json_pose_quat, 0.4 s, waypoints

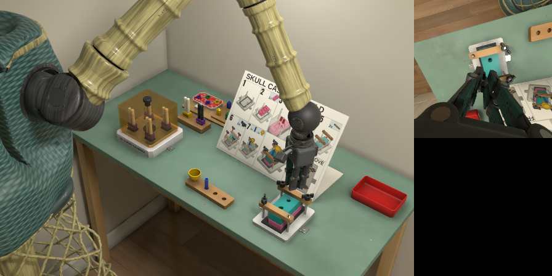R 395 -723 178, 1 1 -100, 68 73 1, 13. Base. Camera -764 -1054 1230, 70 38 -60, 47 -88 0
{"arm": {"position": [0.395, -0.723, 0.178], "rotation": [0.004, 0.367, 0.930, 0.005], "gripper": 0.013}, "base": [0.000, 0.000, 0.000]}

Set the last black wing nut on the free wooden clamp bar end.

{"arm": {"position": [0.356, -0.730, 0.130], "rotation": [0.004, 0.365, 0.931, 0.002], "gripper": 0.000}, "base": [0.000, 0.000, -0.001]}
